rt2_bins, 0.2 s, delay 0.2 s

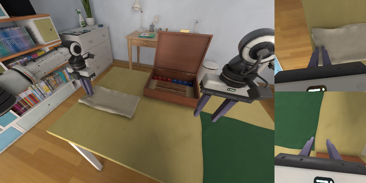R 389 -263 97, 1 1 -100, 34 94 1, 52. L 611 284 14, 0 0 -100, -34 -94 0, 13. Base. Head 0 42. Camera 153 0 432, 74 0 -67, 0 -100 0

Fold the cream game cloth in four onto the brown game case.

0 128 128 128 128 128 128 152 128 128 128 128 127 128 242 128 128 128 128 128
